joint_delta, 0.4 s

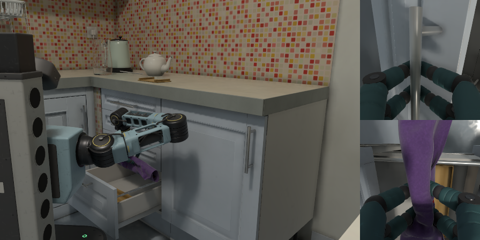R joints 119 67 -109 130 -91 93 103, 404 -261 287, 18 -18 -97, -73 64 -25, 0, tips 19 -6 129, 19 10 129, -19 11 130, -19 -5 129. L joints 90 43 -115 133 -152 51 74, 422 14 173, 52 -46 -72, 54 -47 70, 0, tips 18 1 127, 19 -8 131, -19 -9 131, -19 0 127. Torso joints 142. Base. Camera -917 -548 784, 97 5 -22, 5 -100 1

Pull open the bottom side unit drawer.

R499497502500498498503500t500507497i500489495m500487495r500510496 L505531494542497515496500t500482488i500539469m500540468r500470474 B500500500
